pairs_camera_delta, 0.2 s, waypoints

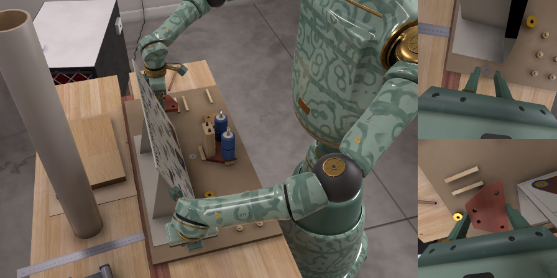R -160 -120 1412, 3 71 70, 14 69 -71, 76. L -44 246 1042, -5 43 90, 97 -19 15, 32. Base. Camera 959, -3 -72 -70

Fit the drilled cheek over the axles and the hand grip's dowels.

R: position x=+21 y=-13 z=-9 rotation rx=-0.3 ry=-6.7 rz=-6.9 grip=-10 | L: position x=+0 y=+0 z=+0 | base forward=+0 left=+0 turn_left=+0.0
